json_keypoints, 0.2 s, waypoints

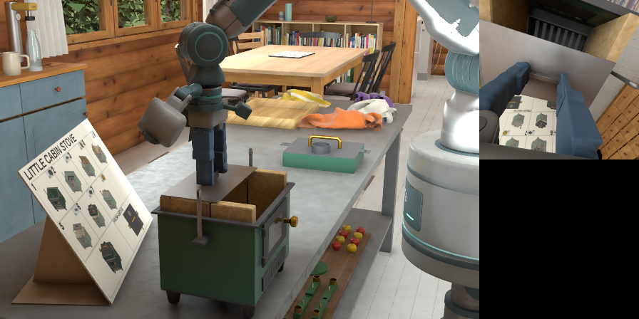R 601 226 231, 0 -1 -100, 30 95 -1, 49. Base. Camera 479 1291 590, 5 -96 -29, -100 -5 0
{"arm": {"points": [601.6, 226.4, 351.4, 590.6, 192.5, 231.6, 611.7, 258.6, 231.1]}, "base": [0.0, 0.0, 0.000]}

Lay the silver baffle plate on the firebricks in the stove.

{"arm": {"points": [601.8, 227.4, 351.4, 588.2, 184.8, 232.1, 614.1, 266.3, 230.7]}, "base": [0.3, 0.3, 0.000]}
